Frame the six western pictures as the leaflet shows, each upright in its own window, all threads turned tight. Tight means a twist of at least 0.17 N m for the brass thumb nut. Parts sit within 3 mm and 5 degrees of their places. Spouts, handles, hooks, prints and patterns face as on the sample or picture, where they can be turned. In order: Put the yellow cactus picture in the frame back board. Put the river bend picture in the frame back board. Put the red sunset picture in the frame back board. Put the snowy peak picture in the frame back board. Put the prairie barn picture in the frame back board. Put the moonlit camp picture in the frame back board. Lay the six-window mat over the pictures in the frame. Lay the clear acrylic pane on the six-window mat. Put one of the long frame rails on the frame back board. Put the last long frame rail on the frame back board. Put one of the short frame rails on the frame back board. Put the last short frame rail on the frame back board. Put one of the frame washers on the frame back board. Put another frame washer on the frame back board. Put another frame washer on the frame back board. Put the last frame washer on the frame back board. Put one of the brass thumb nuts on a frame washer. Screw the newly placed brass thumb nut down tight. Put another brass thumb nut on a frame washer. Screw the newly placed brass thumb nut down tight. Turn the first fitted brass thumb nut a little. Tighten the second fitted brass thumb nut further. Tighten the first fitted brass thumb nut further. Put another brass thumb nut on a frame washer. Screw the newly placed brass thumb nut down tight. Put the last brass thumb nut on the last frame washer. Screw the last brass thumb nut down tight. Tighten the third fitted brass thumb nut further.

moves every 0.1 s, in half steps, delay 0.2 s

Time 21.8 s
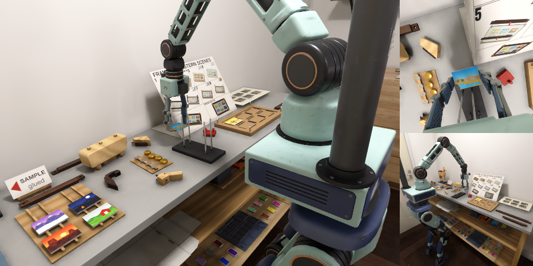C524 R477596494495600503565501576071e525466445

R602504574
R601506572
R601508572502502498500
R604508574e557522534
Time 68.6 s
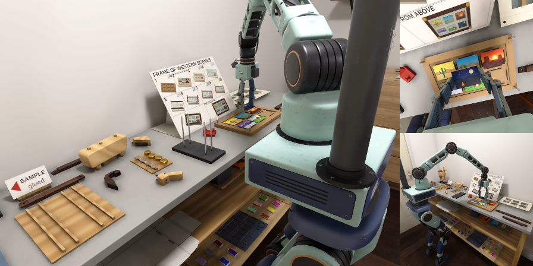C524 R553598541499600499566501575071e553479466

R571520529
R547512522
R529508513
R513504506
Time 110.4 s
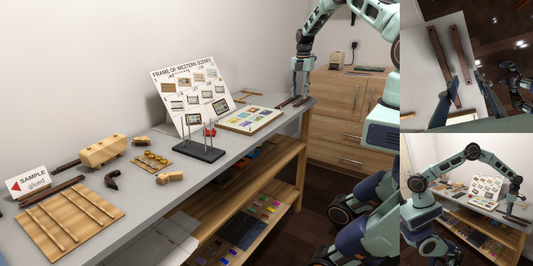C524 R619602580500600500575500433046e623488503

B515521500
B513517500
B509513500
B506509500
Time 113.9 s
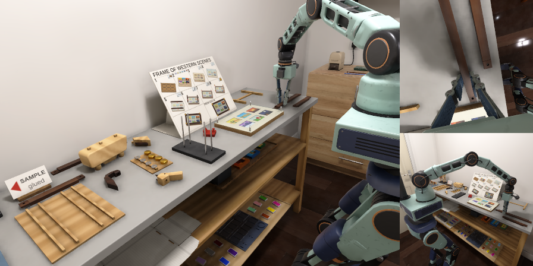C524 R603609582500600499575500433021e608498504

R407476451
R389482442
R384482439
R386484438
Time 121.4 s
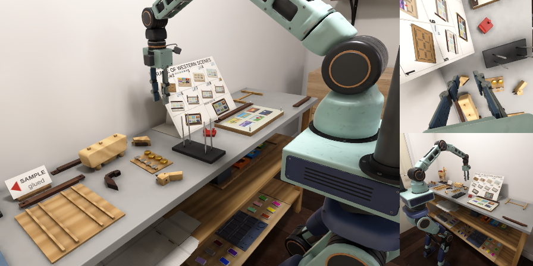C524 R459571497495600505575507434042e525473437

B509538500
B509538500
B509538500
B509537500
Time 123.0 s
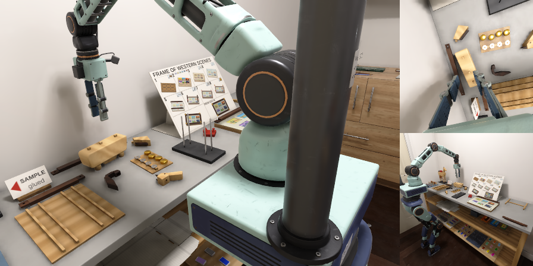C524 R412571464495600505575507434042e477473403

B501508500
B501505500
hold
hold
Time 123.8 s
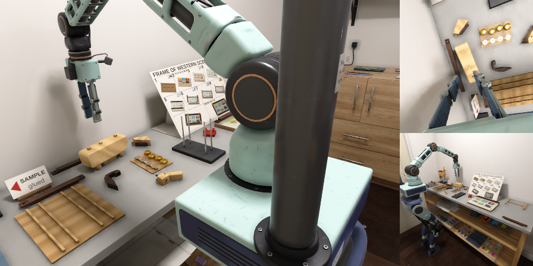C524 R408571461495600505575507434042e472473400

R493510483
R486520468
R480528457
R465538446
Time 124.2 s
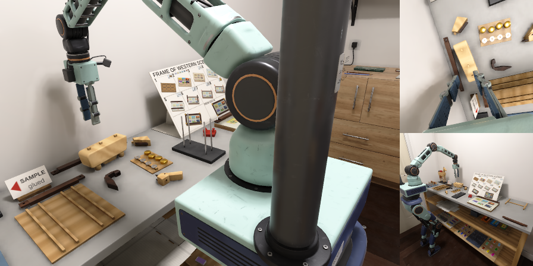C524 R407573459495600505575507434042e472473399

R453546438
R438558441
R430564452
R441574479
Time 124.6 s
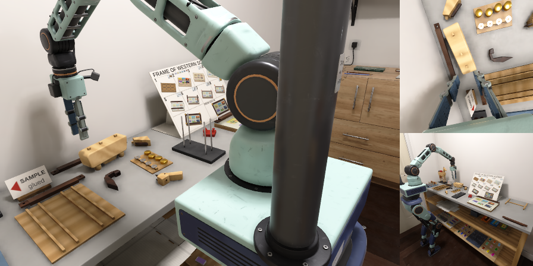C524 R399582446495600505575507434042e467474394

R456578504500500502500
R469568518
R475554517
R482536512
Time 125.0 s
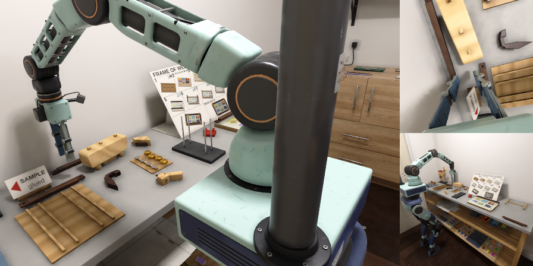C524 R387598443495600505575507434042e457489394

R489522506
R494508503
hold
hold
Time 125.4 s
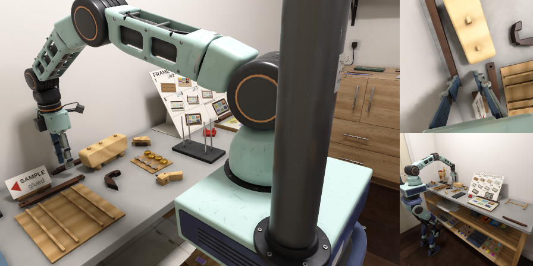C524 R383605445495600505575507434042e454499397

hold
R500506508
R499512515
R498518523
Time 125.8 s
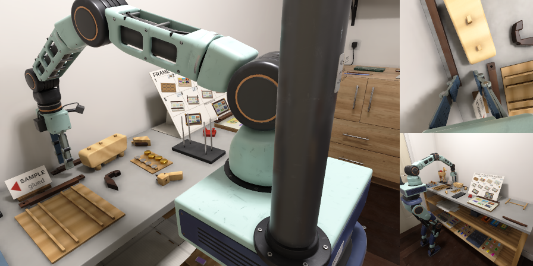C524 R383605446494600505575508434042e453499397

R499522527
R499524518
R502518508
R506508497
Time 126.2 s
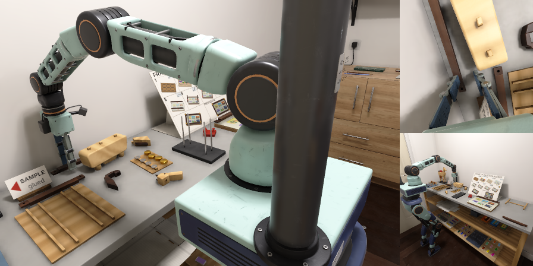C524 R383609451494600505575507434042e453505400

R512506490
R515506485
R519506482
R519506484
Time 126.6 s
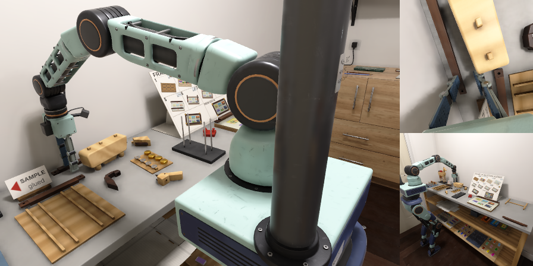C524 R384610450494600505575508434042e453504400

R516506487
R510504490
R505504495
hold
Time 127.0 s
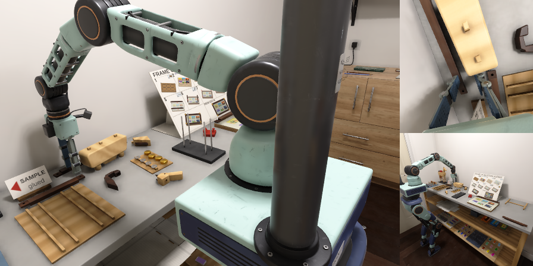C524 R387610447493600506575509434042e454499398

hold
R500496502500500498495
R495488507500498498500
R479490520500490500500
R469500530500486500500
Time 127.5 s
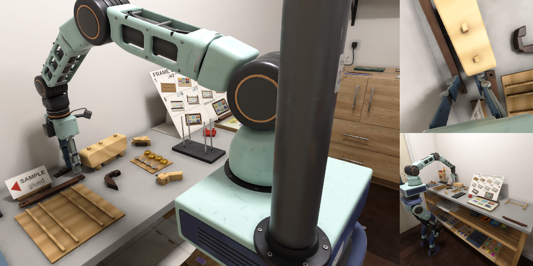C524 R387610447494600505575508434038e454498398

R476512525500490500500
R489518508
R496512501500498502500
hold
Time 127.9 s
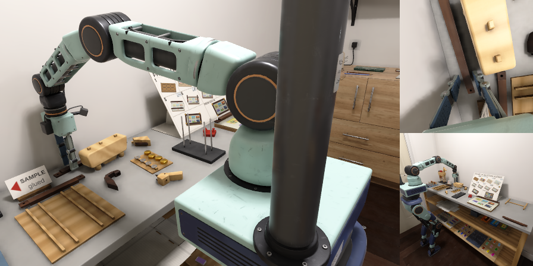C524 R383610452494600505580507440037e453507401

R500500500500500500500
hold
hold
R500500500500500500462
hold
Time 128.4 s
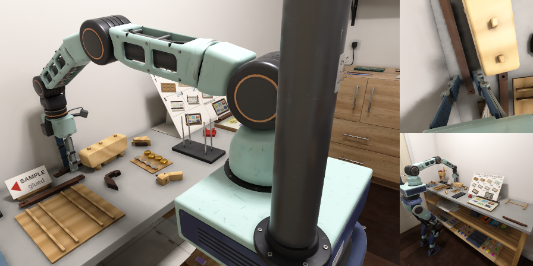C524 R382611452494600505580508441037e453508401

hold
hold
hold
hold
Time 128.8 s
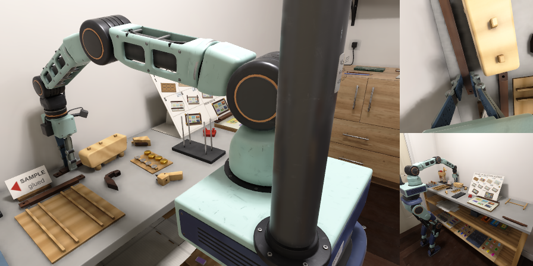C524 R382611452494600505580508441021e453508401

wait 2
R500488500
R500474500
R500450500
R504432499
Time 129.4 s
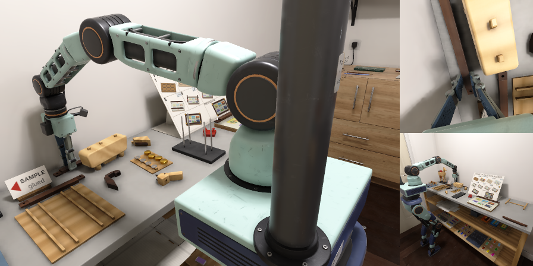C524 R382610452494600505580508441021e453508401

R515408501
R531396504
R561402509
R586414514
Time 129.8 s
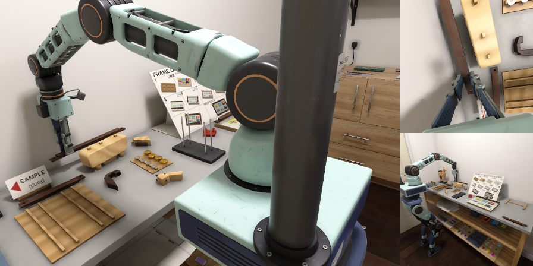C524 R384593452493600505580509441021e456498400

R601424515
R607432516
R614452519
R618474522
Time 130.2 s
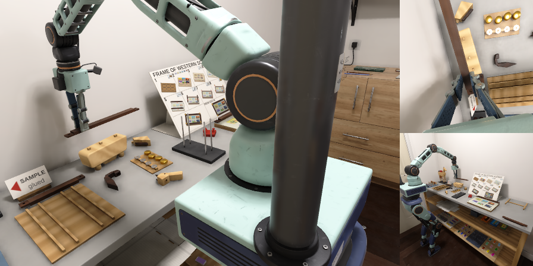C524 R403575455493600505580509441021e468476398

R623496523e568452505
R623508525
R623512527
R622510530497502496500
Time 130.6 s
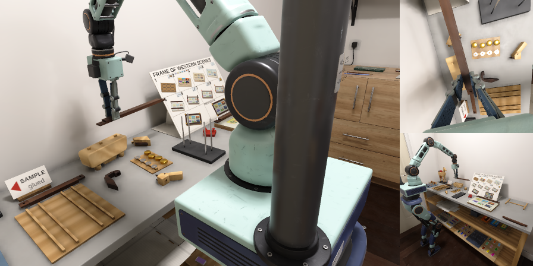C524 R433571460493600505580509441021e487459397

R622506532
R623504534499502496500
R623500535499504496500
R619498536
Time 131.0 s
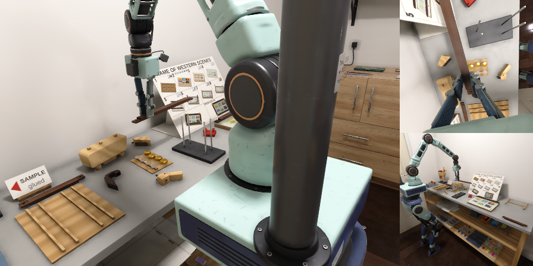C524 R457572466494600504580507440021e496456398

R622502540499502496500
R620506540497502496500
R618514543
R619522546499504496500
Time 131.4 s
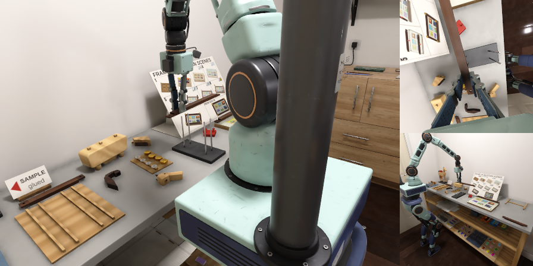C524 R483572474496600503579505438021e506453401

R613532546
R609540548499502496500
R605544549
R607546551500502498500
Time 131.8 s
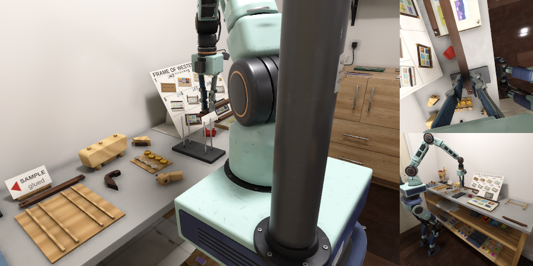C524 R508578483497600501577503437021e514457409

R606546553502504498500
R604546555
R598544556499502496500
R594540553
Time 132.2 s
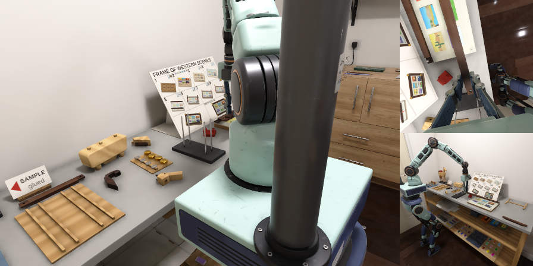C524 R532588495498600500576501435021e523467421

R576534545502502498500
R560526535
R539516525502502498500
R523510516
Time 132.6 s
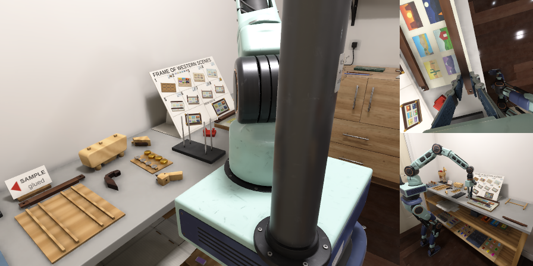C524 R551597505499600499575500434021e532481432

R512504508
hold
hold
R498500500
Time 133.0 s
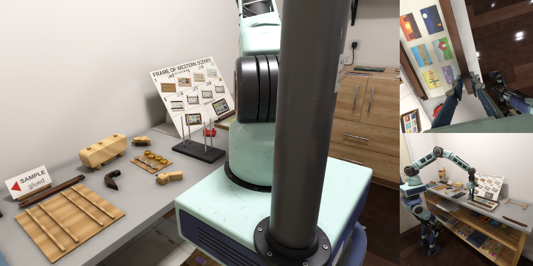C524 R555599508500600499575499434021e535486435

hold
hold
R500500500503500504500
R498500500507498507500
R500500498508498509500
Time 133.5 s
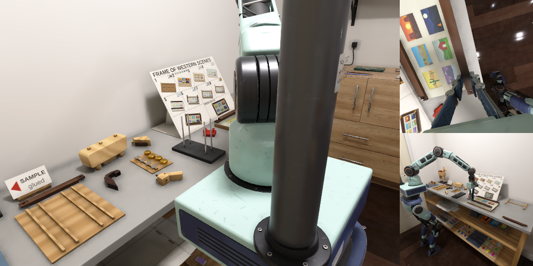C524 R555599509500600499575499434021e535486435

R502500498507500507500
R500502500505500505500
R498504500
R500508500
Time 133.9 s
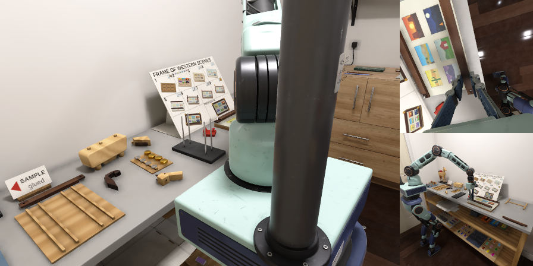C524 R555599508495600504575507435021e539484433

R500510500
R502508500
R502508498
R502512498
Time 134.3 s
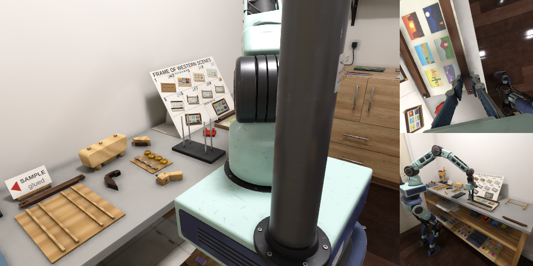C524 R555601508493600505575508435021e539484433

R502520498
R500520500
R500518500
hold
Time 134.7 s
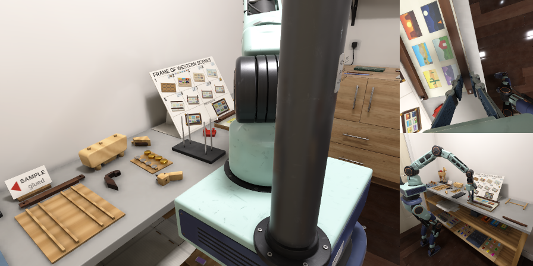C524 R555603508494600506576508435021e539485433

R500504500500500500500
hold
hold
R500500500500500500500
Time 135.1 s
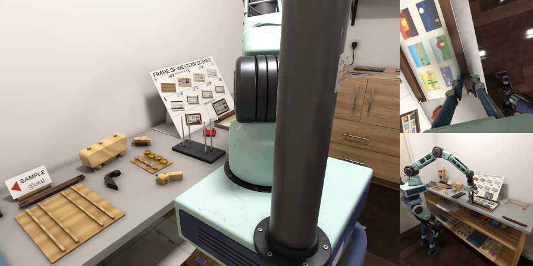C524 R555605508493600504575508434021e540487434

hold
hold
hold
R500500500500500500512
hold
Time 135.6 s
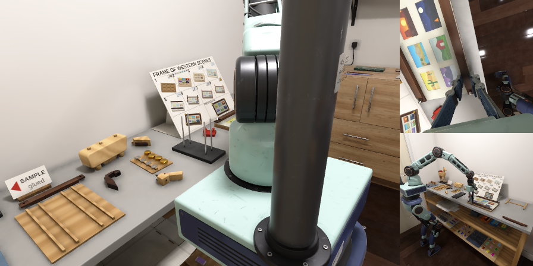C524 R555605508493600504575508434021e540487435

hold
hold
R500496500
R500484500502500498500
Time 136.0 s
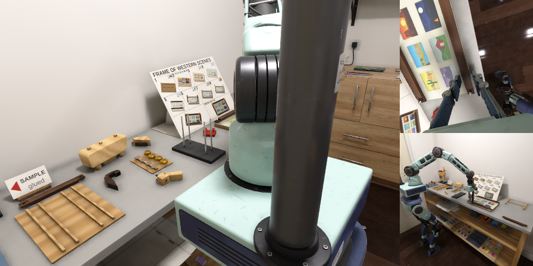C524 R555605508493600504575508434033e540487435

R496476491502496498513
R486472468500484500500
R476474439500470500500
R465480415500456498500
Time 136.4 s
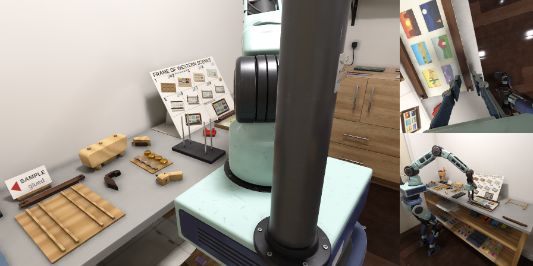C524 R554602506493600505577508437035e539484433

R456486396498446498500
R446490388498440498500
R439492385498436498500
R432496391498436498500
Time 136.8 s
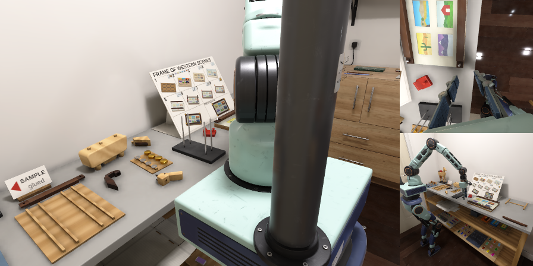C524 R546598487493600502594507467046e538470423

R423498397498434498500
R414498400498434498500
R407496406498434498500
R405498416498436498500
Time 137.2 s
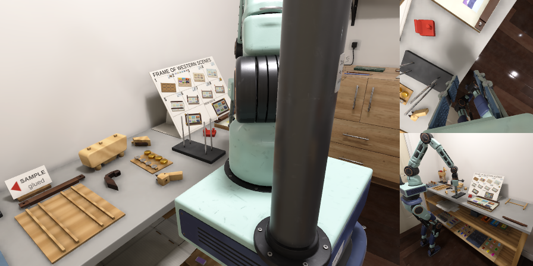C524 R530596463494600499598506517046e535458411

R398498424498438498500
R391498429500438500500
R388498436500438500500
R385500443500440500500
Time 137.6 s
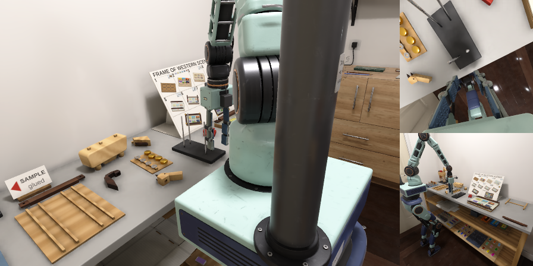C524 R505596443497600497575504566046e524451402

R380500448500442500500
R377500454500444500500
R377500463500446500500e453516509
R374500467500446500500e450520514
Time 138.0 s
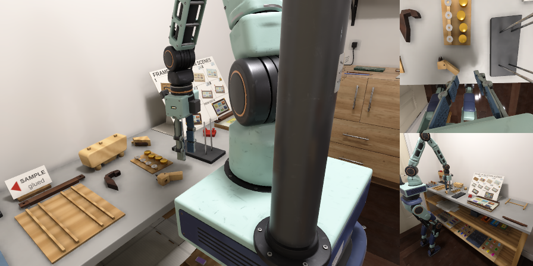C524 R480595432499600497539503592046e512451399

R375498473500448500500
R371498476500448502500
R374500481500450502500
R371500486500450502500
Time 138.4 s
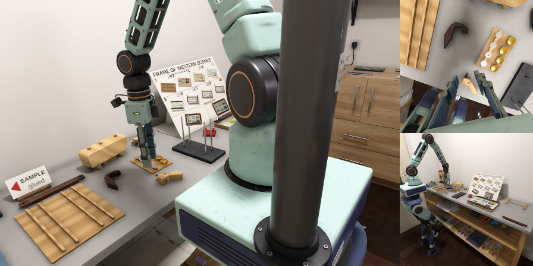C524 R455595426501600497503503600046e503455402

R369500488500452502500
R370500492502454502500
R371500496503456504500
R371500498501458504500
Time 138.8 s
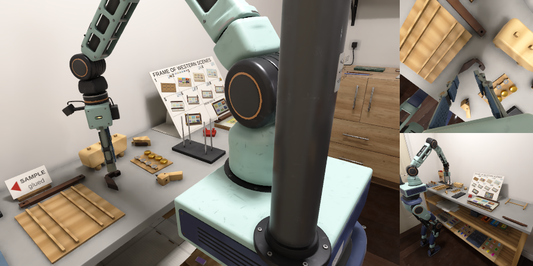C524 R427595423502600498466503594046e489464405

R372500502500458502500
R376500503502460502500
R393508502503466504500
R421528503503474504500
